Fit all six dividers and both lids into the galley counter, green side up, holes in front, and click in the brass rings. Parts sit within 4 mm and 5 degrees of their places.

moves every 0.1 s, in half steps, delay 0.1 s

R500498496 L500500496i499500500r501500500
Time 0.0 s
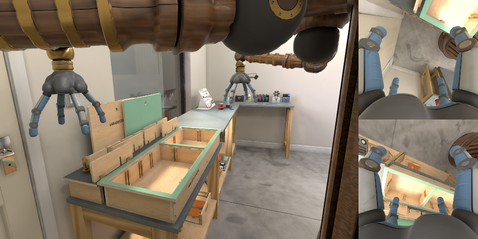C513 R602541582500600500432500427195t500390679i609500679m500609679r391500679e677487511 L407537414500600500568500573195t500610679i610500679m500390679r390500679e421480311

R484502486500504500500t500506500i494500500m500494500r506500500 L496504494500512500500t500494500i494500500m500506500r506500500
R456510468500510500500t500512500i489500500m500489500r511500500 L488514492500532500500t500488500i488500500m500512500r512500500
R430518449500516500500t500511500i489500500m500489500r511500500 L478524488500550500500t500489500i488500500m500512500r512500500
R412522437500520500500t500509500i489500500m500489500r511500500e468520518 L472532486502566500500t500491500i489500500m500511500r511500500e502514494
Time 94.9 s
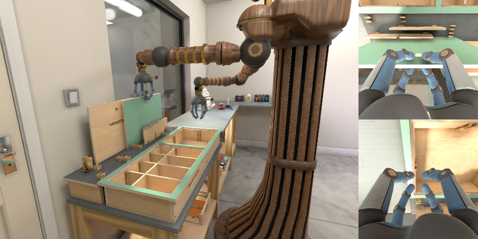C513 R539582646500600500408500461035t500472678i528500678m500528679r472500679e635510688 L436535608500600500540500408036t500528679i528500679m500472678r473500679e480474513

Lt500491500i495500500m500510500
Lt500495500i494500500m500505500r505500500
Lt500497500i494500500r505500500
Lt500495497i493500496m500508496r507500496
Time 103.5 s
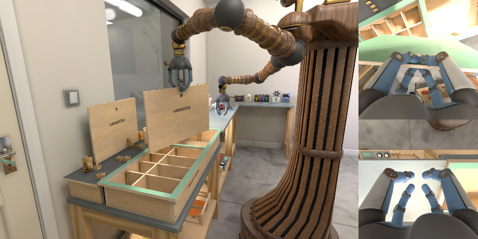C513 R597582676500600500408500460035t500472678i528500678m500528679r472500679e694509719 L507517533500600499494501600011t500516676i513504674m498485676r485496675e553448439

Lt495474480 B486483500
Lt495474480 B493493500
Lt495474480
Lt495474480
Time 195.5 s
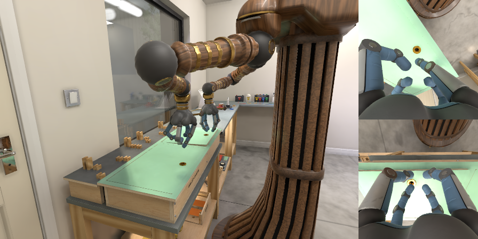C513 R554593582508600497408506461040t500470679i530500679m500530679r470500679e610511666 L503582481500600500596500471015t500501679i534500632m500466632r466500632e487491380

R526516434494500486500
R522520446494500488500
R516526460496500492500
R508530478498500496500
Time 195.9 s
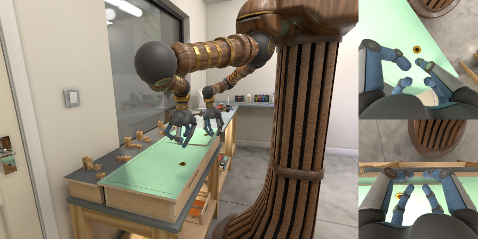C513 R559597569517598493409513460040t500470679i530500679m500530679r470500679e601520661 L503582480500600500596500471015t500501679i534500632m500466632r466500632e487491380

R500530494
R492518502
R488508504
R488502506
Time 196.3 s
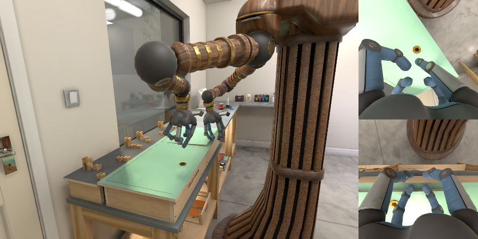C513 R559602567518598493409514460040t500470679i530500679m500530679r470500679e600522660 L503582481500600500596500471015t500501679i534500632m500466632r466500632e487491380

R488500506
R486498506500500500500
R486500506m498502501r498502501 L502500500
Rm497503502
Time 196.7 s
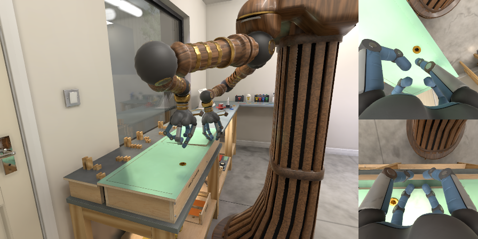C513 R556602568519598492409514460037t500470679i530500679m502527678r473498677e599521660 L504582480500600500596500471015t500501679i534500632m500466632r466500632e487491380

R496500504m496504502r496503502
Rm499501501r499500501
Rm501500500
hold
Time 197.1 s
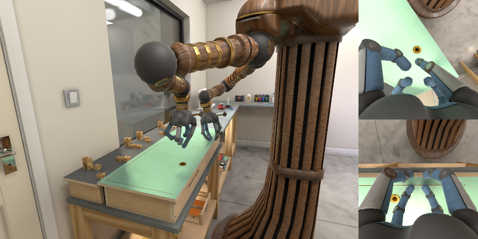C513 R555602569519598492409514460041t500470679i530500679m499530679r469500679e599521660 L503582481500600500596500471015t500501679i534500632m500466632r466500632e487491380

hold
Rr501500499
hold
R502496500t500498500i502500500m500502500r498500500
R500476504t500492500i508500500m500508500r492500500
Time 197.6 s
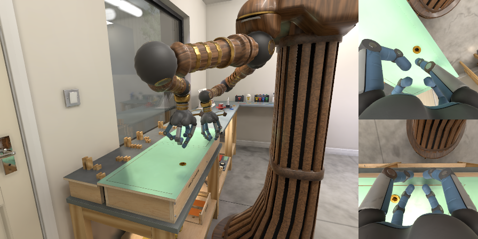C513 R555602569519598492409514460041t500470679i530500679m500530679r470500679e599521660 L503582481500600500596500471015t500501679i534500632m500466632r466500632e487491380

R498454512502500504500t500490500i509500500m500510500r490500500
R494446536504500510500t500493500
R490452560506500514500i504500500
R487454572506500516500
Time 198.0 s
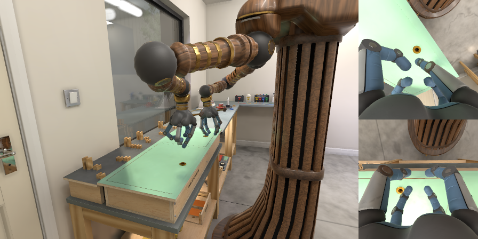C513 R553592577512599495409509461059t500461679i539500679m500539679r461500679e605513665 L503582480500600500596500471015t500501679i534500632m500466632r466500632e487491380

R487456574506500516500
R487460570508500516500
R488466560508500514500
R494480534504500508500
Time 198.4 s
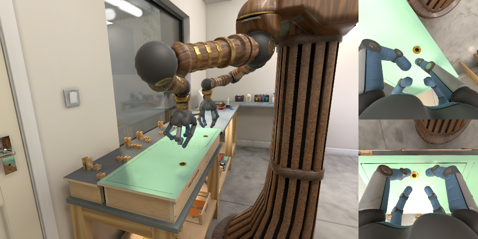C513 R549583592501600499408500461060t500461679i540500679m500540679r460500679e618502669 L504582481500600500596500471015t500501679i534500632m500466632r466500632e487491380

R498492512
hold
hold
hold
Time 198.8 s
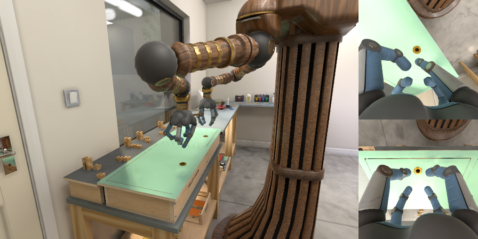C513 R549582594500600500408500461060t500461679i540500679m500540679r460500679e620501669 L503582481500600500596500471015t500501679i534500632m500466632r466500632e487491380

hold
Lt500505503i501500505m500499505r499500505
Lt500530510i512500525m500489525r488500525
Lt500569511i540500544m500460544r460500544
Lt500593499i560500540m500440540r440500540
Lt500578490i558500522m500442522r442500522
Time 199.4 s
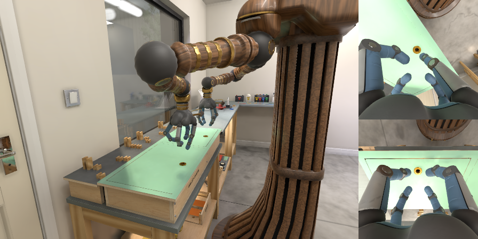C513 R549582593500600500408500461060t500461679i540500679m500540679r460500679e620501669 L503582481500600500596500471058t500531689i547500658m500454659r454500658e487491380

Li535500505m500465504r465500504
Lm500485499r486500499
Li509500498m500491498r491500498
Lt500501499i506500499
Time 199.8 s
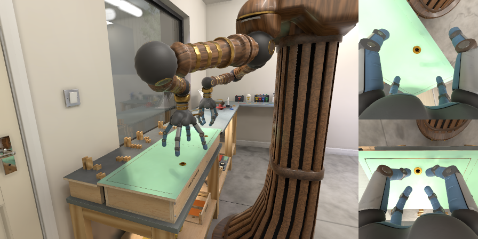C513 R549582593500600500408500461060t500461679i540500679m500540679r460500679e620501669 L503582481500600500596500471194t500609680i604500680m500396680r396500680e487491380

hold
hold
hold
hold
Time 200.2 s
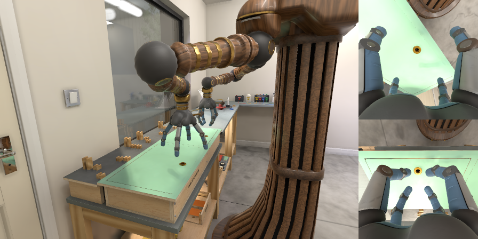C513 R549582593500600500408500461060t500461679i540500679m500540679r460500679e620501669 L503582481500600500596500471195t500610679i610500679m500391679r391500679e487491380

hold
hold
hold
hold
